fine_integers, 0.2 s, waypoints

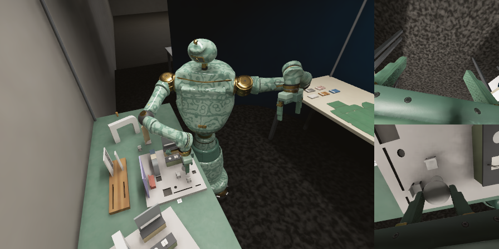R 501 -42 88, 0 0 -100, -87 -50 0, 48. L 313 453 367, 20 16 -97, -60 80 1, 110. Base. Camera 1137 138 908, -76 -19 -62, -21 98 -5
50133,-4188,8797,27158,-15709,25,4808,31347,45264,36698,-9145,27464,1264,11000,0,0,0

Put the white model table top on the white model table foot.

50114,-4289,8343,27180,-15708,38,3819,31333,45280,36700,-9146,27465,1255,11000,-2,-4,1
